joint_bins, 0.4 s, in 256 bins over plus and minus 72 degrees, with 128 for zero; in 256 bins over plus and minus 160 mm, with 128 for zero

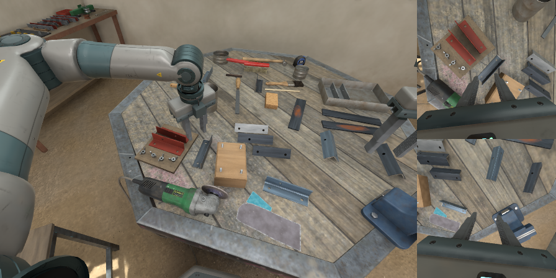R joints 97 64 -82 114 -82 101 51, 522 -376 230, 0 0 -100, 0 -100 0, 58. L joints 95 37 -94 117 -96 87 127, 563 145 149, 15 1 -99, 71 -70 10, 46. Torso joints 612. Base. Head 11 47. Camera 133 15 599, 67 14 -73, 20 -98 0

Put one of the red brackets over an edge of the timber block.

128 128 128 128 128 127 128 116 122 141 128 113 133 128 139 48 130 128 128 128 128 128
